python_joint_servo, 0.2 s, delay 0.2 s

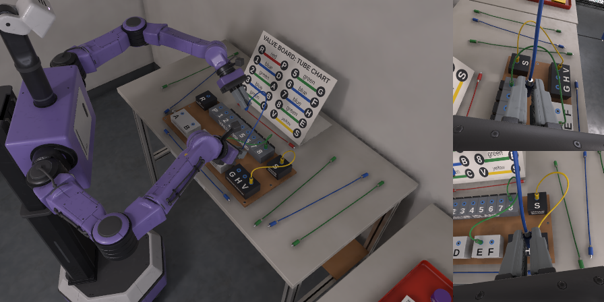R joints 100 55 85 106 66 56 6, 615 -145 1061, 58 40 -71, 57 -82 1, 11. L joints 96 39 84 78 110 48 -48, 675 76 1061, 40 -69 -60, -87 -49 -1, 11. Torso joints 754. Base. Camera 457 -971 2045, 9 65 -76, 99 -16 -2
right.servo_j([1.740, 0.963, 1.482, 1.847, 1.150, 0.984, 0.101])
right.gripper.move(0.011)
left.servo_j([1.679, 0.680, 1.460, 1.357, 1.918, 0.831, -0.831])
left.gripper.move(0.011)
torso.move(0.754)
base.move(0.000, 0.000, 0.000)

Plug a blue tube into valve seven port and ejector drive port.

right.servo_j([1.376, 1.024, 1.523, 2.020, 0.308, 0.658, 0.893])
right.gripper.move(0.000)
left.servo_j([1.317, 0.636, 1.702, 1.155, 2.158, 0.725, -1.298])
left.gripper.move(0.000)
